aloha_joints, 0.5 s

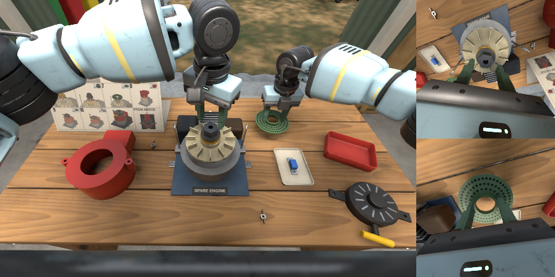R joints 111 27 -98 61 -89 80 -145, 633 -230 85, -1 -1 -100, -1 -100 1, 51. L joints 119 11 -85 87 93 -96 -136, 492 -6 224, 0 0 -100, 54 84 0, 48. Torso joints 422. Base. Head 0 52. Camera 181 0 543, 62 0 -79, 0 -100 0
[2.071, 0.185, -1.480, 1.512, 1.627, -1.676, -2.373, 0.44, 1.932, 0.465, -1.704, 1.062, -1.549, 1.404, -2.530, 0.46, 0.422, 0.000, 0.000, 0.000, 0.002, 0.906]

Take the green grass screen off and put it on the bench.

[2.067, 0.187, -1.480, 1.515, 1.624, -1.671, -2.373, 0.44, 1.816, 0.417, -1.718, 0.935, -1.583, 1.295, -2.596, 0.32, 0.422, 0.000, 0.000, 0.000, 0.003, 0.906]
